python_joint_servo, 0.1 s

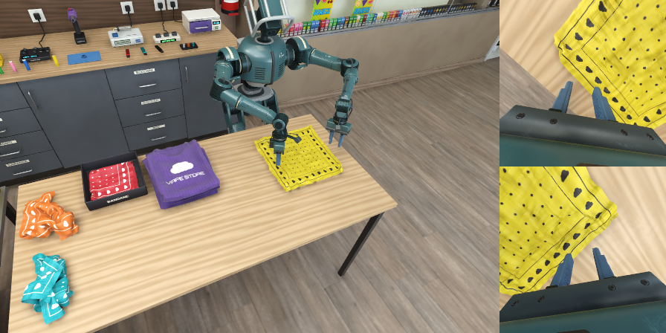R joints 100 29 -112 76 -83 70 -13, 581 -174 99, 14 1 -99, 85 -52 12, 38. L joints 95 29 -103 76 92 -74 -12, 582 161 98, 15 -2 -99, -85 -51 -12, 38. Torso joints 352. Base. Camera 1424 -791 1102, -61 34 -72, 43 90 6
right.servo_j([1.752, 0.512, -1.947, 1.332, -1.443, 1.224, -0.231])
right.gripper.move(0.038)
left.servo_j([1.665, 0.514, -1.801, 1.331, 1.597, -1.288, -0.215])
left.gripper.move(0.038)
torso.move(0.352)
base.move(0.000, 0.000, 0.000)

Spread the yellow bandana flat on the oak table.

right.servo_j([1.751, 0.533, -1.940, 1.369, -1.424, 1.252, -0.370])
left.servo_j([1.666, 0.534, -1.800, 1.369, 1.621, -1.314, -0.351])
